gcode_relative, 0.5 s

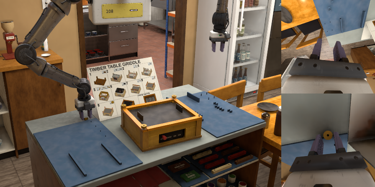R 108 -220 31, -3 1 -100, -22 97 1, 33. L 60 559 335, 1 0 -100, -19 -98 0, 36. Base. Camera 1774 -363 846, -89 24 -38, 26 97 0

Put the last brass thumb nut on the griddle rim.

T1 G91 G1 X-0.3 Y0.7 Z-7.4 A0.0 B0.0 C0.0 S0.2
